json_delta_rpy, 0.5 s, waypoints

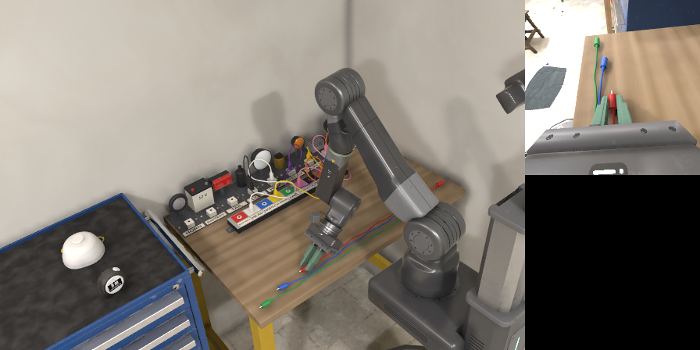R 357 194 17, 0 73 -68, 100 0 0, 14. Base. Camera -547 873 1205, 68 -42 -59, -58 -81 -9

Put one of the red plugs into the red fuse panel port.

{"arm": {"position": {"x": -0.2, "y": -0.7, "z": -0.6}, "rotation": {"roll": 0.0, "pitch": -0.1, "yaw": 0.0}, "grip": 0.00}, "base": {"forward": 0.1, "left": 0.0, "turn_left": 0.0}}
